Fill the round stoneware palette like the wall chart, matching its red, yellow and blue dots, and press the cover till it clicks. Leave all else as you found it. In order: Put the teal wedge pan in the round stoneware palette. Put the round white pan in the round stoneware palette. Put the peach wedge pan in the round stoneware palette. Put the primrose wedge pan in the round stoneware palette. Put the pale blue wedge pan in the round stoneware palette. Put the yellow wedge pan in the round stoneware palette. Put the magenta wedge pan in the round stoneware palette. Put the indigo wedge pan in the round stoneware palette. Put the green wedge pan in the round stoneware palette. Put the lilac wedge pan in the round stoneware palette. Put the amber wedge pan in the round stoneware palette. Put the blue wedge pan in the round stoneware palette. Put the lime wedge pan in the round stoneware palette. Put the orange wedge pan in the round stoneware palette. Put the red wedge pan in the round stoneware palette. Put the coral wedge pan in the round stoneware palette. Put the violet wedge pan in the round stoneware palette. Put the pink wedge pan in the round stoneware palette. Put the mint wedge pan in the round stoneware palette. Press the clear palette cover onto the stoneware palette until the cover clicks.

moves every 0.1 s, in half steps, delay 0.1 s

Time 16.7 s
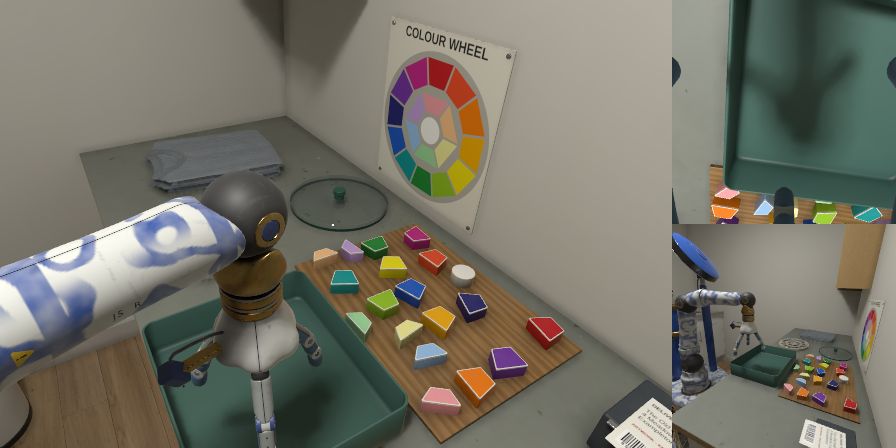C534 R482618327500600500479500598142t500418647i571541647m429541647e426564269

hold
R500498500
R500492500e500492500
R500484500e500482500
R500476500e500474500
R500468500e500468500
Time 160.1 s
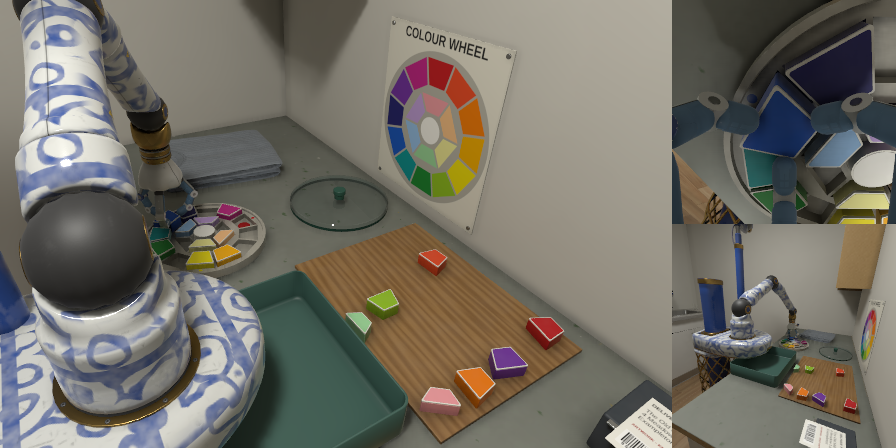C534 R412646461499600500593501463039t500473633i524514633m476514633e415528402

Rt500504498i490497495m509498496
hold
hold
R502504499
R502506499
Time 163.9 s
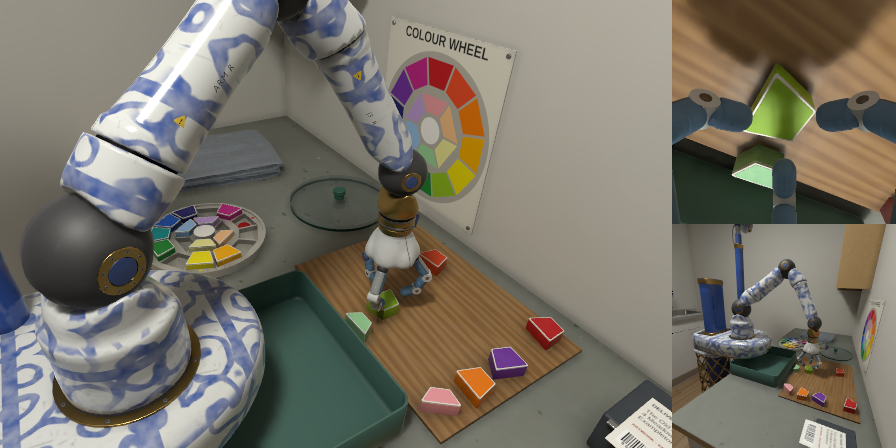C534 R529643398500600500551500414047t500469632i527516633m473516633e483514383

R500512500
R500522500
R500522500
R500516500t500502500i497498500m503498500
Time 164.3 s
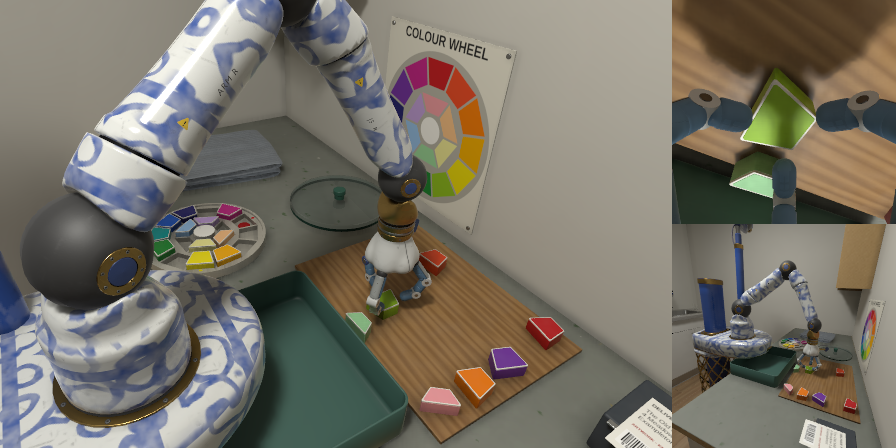C534 R529646398500600500550500413047t500469632i527516633m473516633e484516384

R498508501t500504500i495497500m505497500
R500504500
R500502500t500503500i495497500m505497500
Ri498499499m502499499
Rt500504498i495498497m505497497
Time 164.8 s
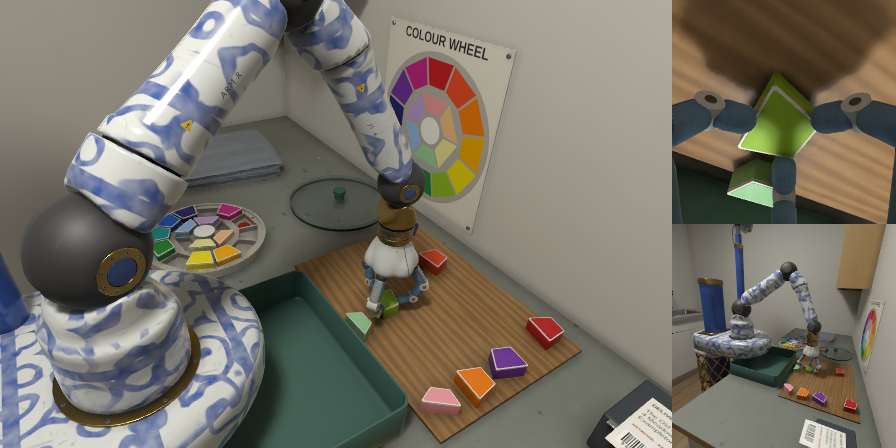C534 R528648398500600500550500413040t500472632i524514633m476514633e485517385

Rt500505498i495497497
hold
R500500500t500504499
R500496500
R500490500
R500478500t500504498i494497497m507497497
R500468500i493497496m507496496
R499462498t500505497i492496496m508496496
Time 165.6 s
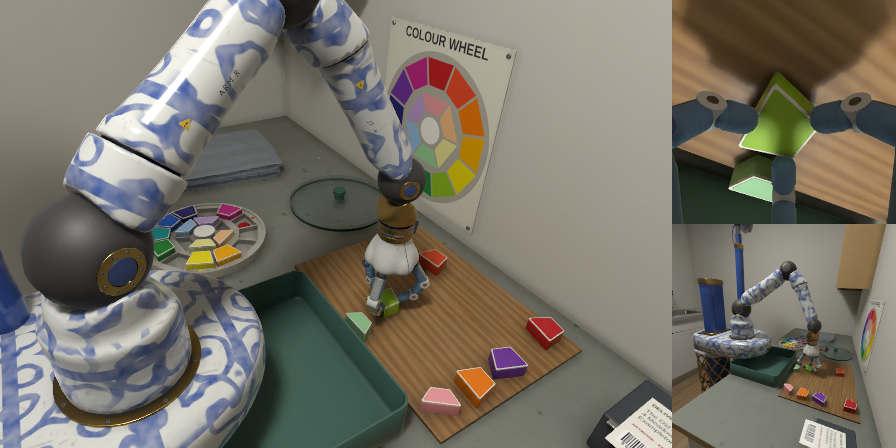C534 R529646398500600500550500413039t500472633i524514633m476514633e484516384

R499462498
R500476500
hold
R500498500
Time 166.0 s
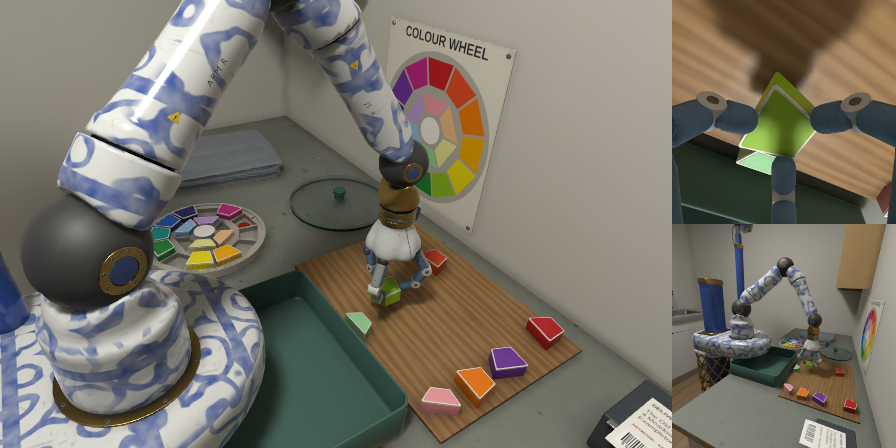C534 R528639398500600500550500413039t500472633i524514633m476514633e481512382

hold
R498498501500498500500
R485492505500490500500
R466480510500478500500
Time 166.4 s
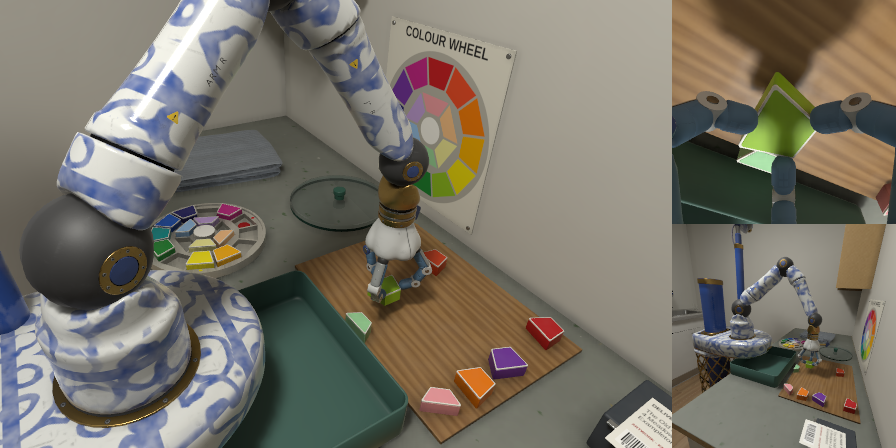C534 R528639398500600500551500414039t500472633i524514633m476514633e481512382

R431460521500458500500t500506497m509496495
R402448530500442500500
R387448534500432500500
R383458535498428501500
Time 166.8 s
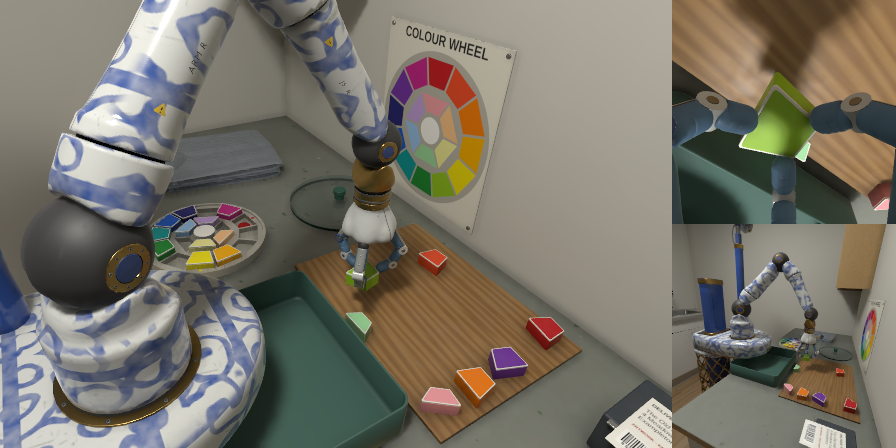C534 R515632402500600500572500431039t500473633i524514633m476514633e471504379

R379474536498424501500
R376488538499422502500
R374500538499422502500
R374510538499424502500
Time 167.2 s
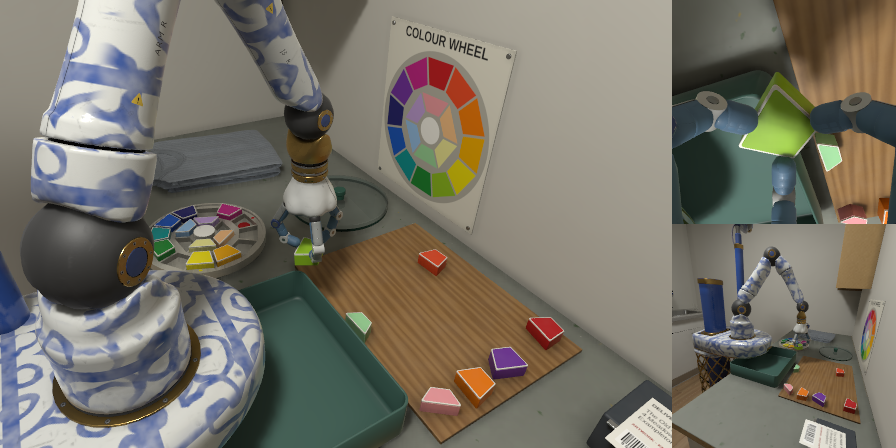C534 R490626410501600500598499478039t500473633i524514633m476514633e458497374

R376518538499424502500
R379524536499424502500
R379526536499424502500i491497495
R377528537499426502500
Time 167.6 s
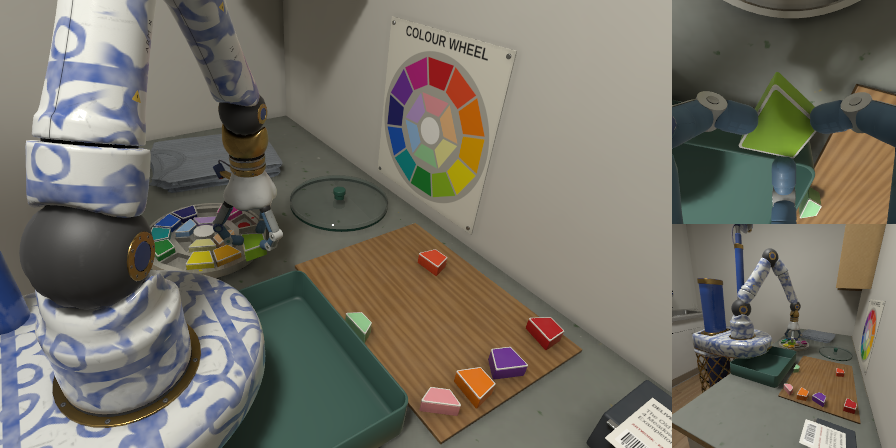C534 R464629418501600499594500534039t500473633i524514633m476514633e450498378

R377530537501426502500
R381530536501428504500
R397530531499436504500
R416530525499448502500
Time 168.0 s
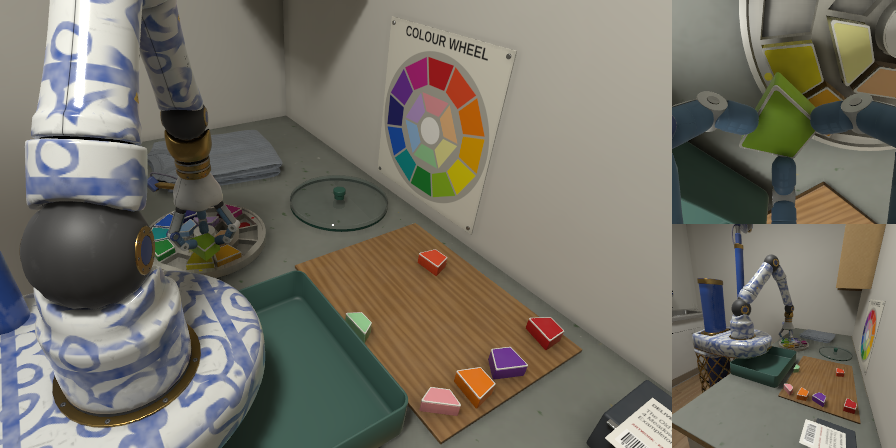C534 R439636426501600498563501578039t500473633i524514633m476514633e441503386

R443522517501464502500
R466514510501478502500
R487506504
R496502501i491497496m510497495
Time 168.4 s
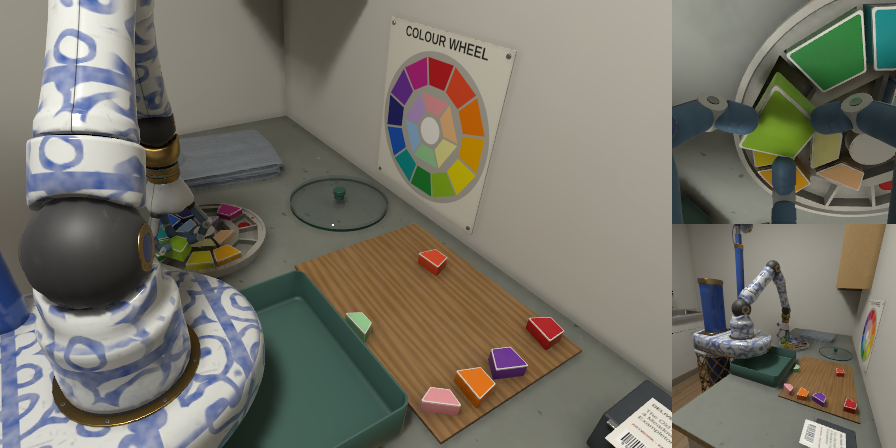C534 R425641431501600498538502592039t500473633i524514633m476514633e436508391

hold
hold
R500508500
R500516500500498500500
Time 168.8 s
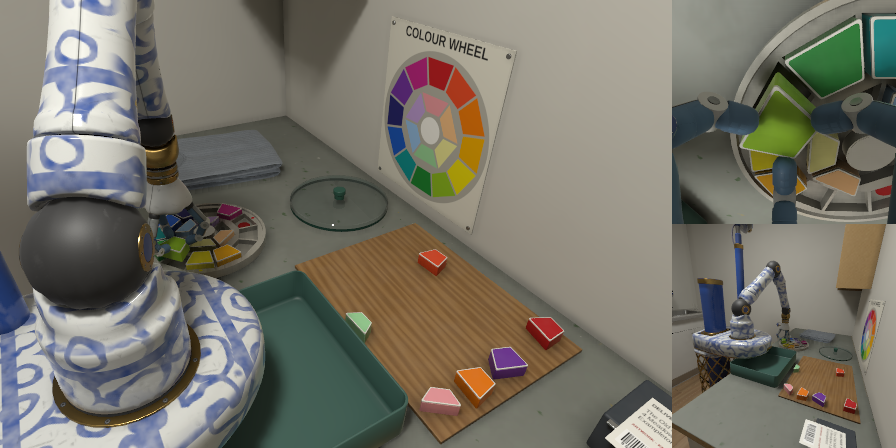C534 R425641431500600498538502593039t500473632i524514633m476514633e436509392

R500518500
R502516499
R502512499
R500510500
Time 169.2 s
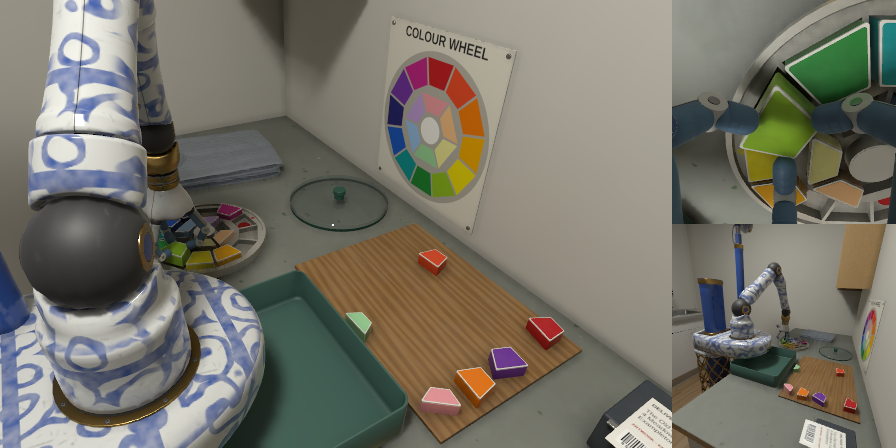C534 R425645431500600498537502593039t500473632i524514633m476515633e435511394

R500508500
R500506500
hold
hold
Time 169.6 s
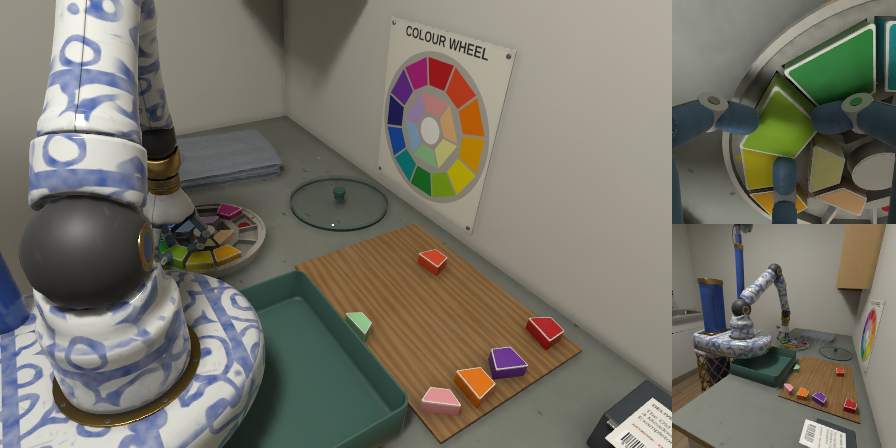C534 R425646431500600498537502593039t500473632i524514633m476514633e435512395

hold
R502502499
R500506500
hold
Rt500503499i493498497m507497497
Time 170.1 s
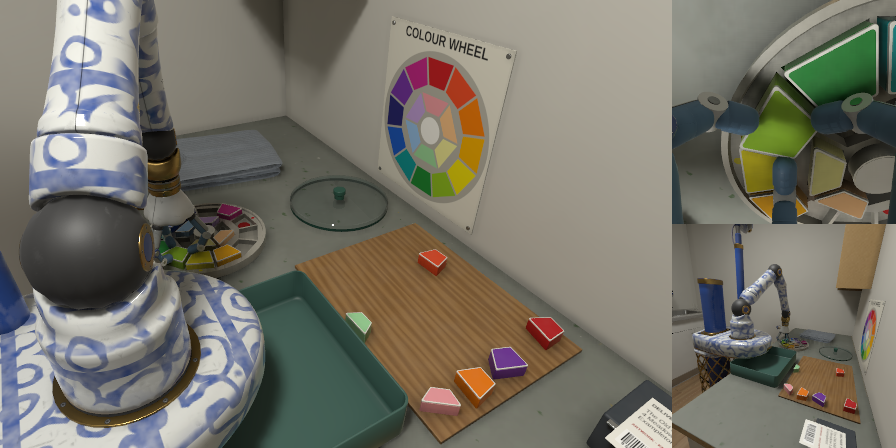C534 R425647431500600498537502593039t500473632i524514633m476514633e435513396

R502498499t500501499i498499499m503499499
R502494499t500499500i501500500m499500500
R500484500t500498500i501501500m499501500
R501476498t500498500i502501500m498501500
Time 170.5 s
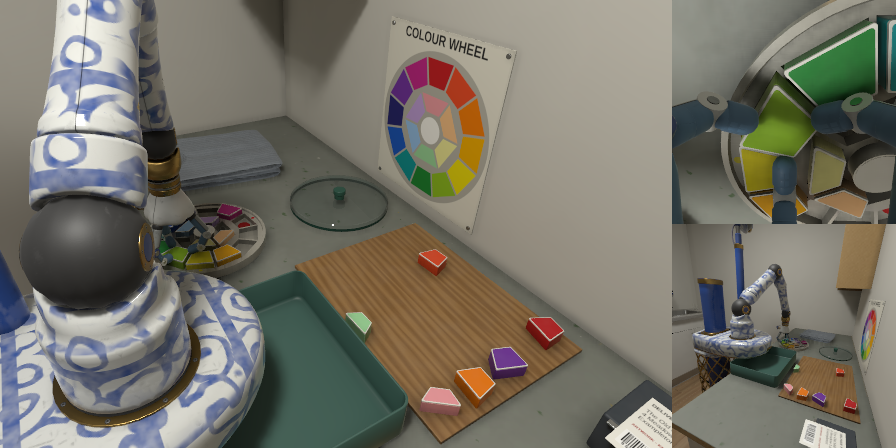C534 R425647431500600498537502593040t500473632i524514633m476514633e435513395

R514474492500502500500t500496500i503502500m497502500
R534472481500506500500
R566470463500512500500
R598466450502516499500
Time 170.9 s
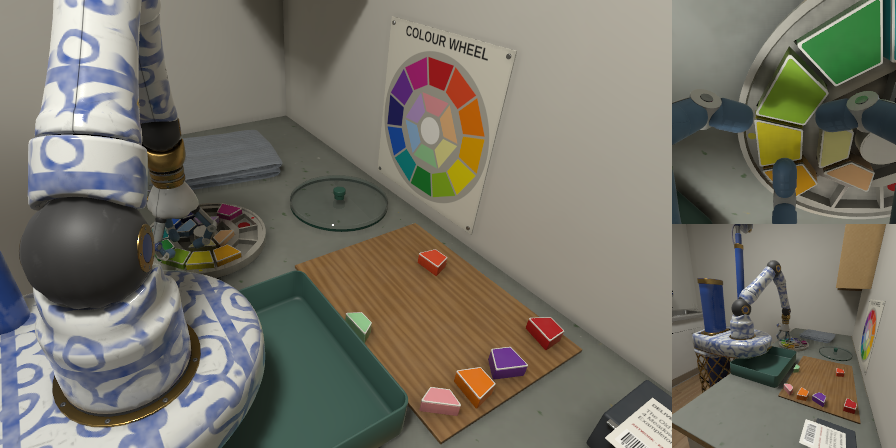C534 R430641428500600498540502592046t500469632i527516633m473516633e437508391

R616468448502518499500
R619474451500518500500
R618478448498518499500
R614480436498518499500m500499499
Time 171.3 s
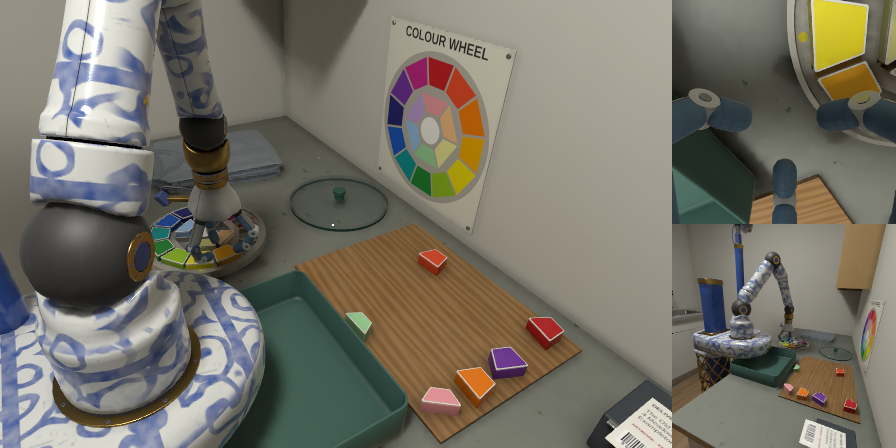C534 R453635417500600499551501586047t500469632i527516633m473516633e450500381

R612484427499518498500
R609488425499518498500
R612492428499520498500
R614496434499520498500
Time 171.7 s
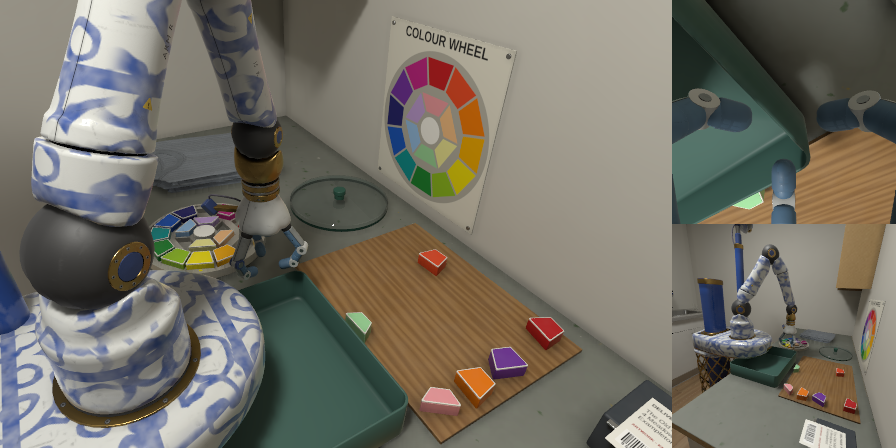C534 R477632402500600499562501578047t500468632i527516633m473515632e461496371

R617498437499518498500
R619500437500518500500
R619502437500518500500
R619502437499520498500
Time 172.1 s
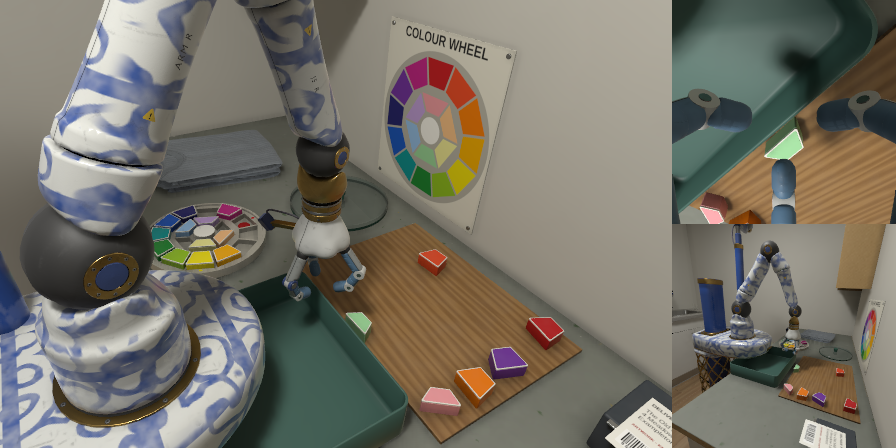C534 R501632388499600500572501569047t500468632i527516633m473515632e473496362

R618506435499520498500
R618510435499518498500
R617514437499518498500
R617518437499518498500
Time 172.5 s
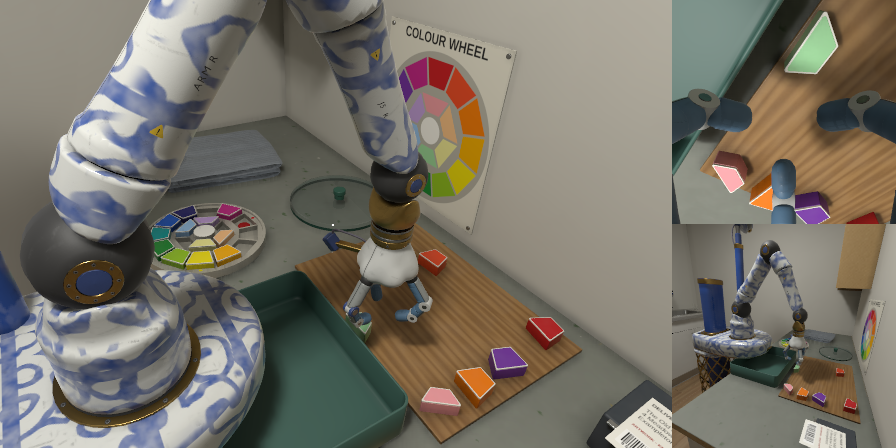C534 R526633374499600500581501559047t500468632i527516633m473515632e486500355

R615524438499520498500
R613530439501518498500
R599532447501516498500
R580530459499512498500
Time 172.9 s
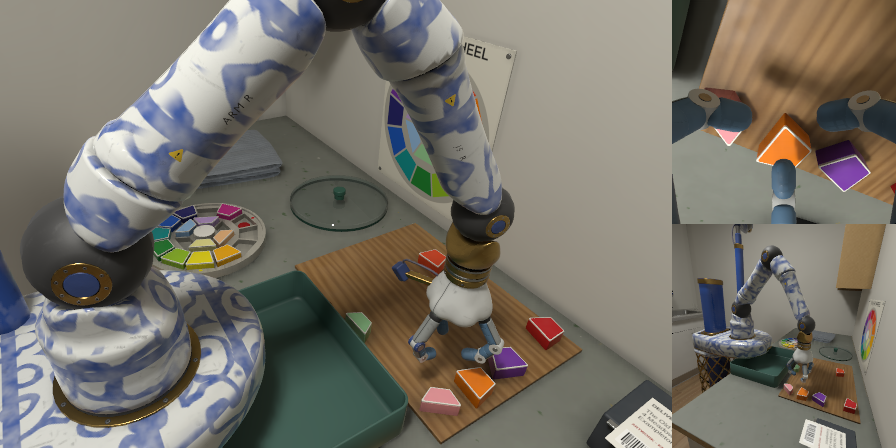C534 R549639360499600500588501547047t500468632i527516633m473515632e500510349

R553524474499508498500
R533518484499506498500
R513508494
R504502499
